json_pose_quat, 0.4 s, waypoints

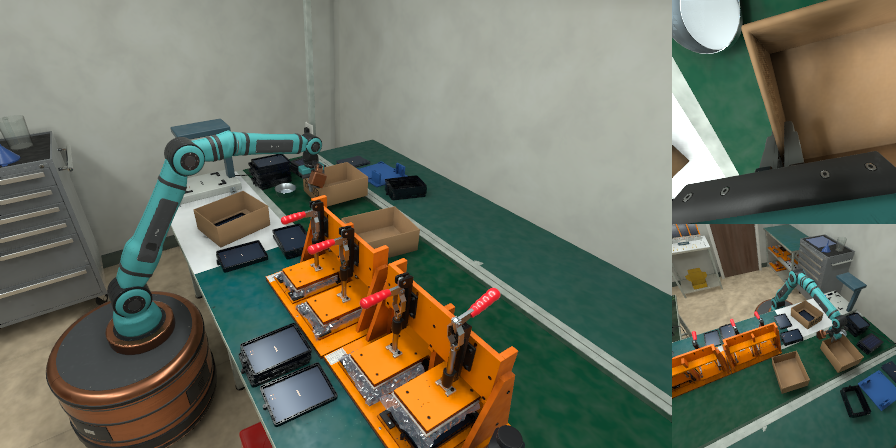R 925 86 86, 0 0 -100, 100 -3 0, 4. Base. Camera 168 -1445 967, 42 73 -54, 86 -51 -1
{"arm": {"position": [0.925, 0.086, 0.086], "rotation": [0.000, -0.719, -0.695, 0.000], "gripper": 0.004}, "base": [0.000, 0.000, 0.000]}

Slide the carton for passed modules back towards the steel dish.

{"arm": {"position": [0.866, 0.052, 0.066], "rotation": [-0.002, -0.719, -0.695, 0.001], "gripper": 0.000}}
